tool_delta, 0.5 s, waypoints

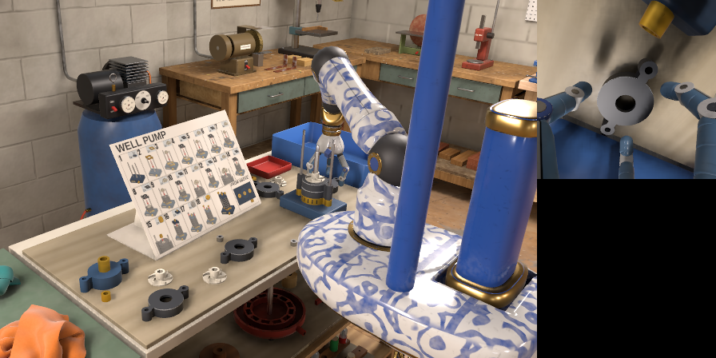R 219 683 1605, 0 100 0, -76 0 65, 88, tips 0 -52 147, 45 26 147, -45 26 146. Base. Camera 737, 2 40 92, 100 -4 0

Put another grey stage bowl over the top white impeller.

R500500522500500501479t500512500i490494500m511494500 B500500500
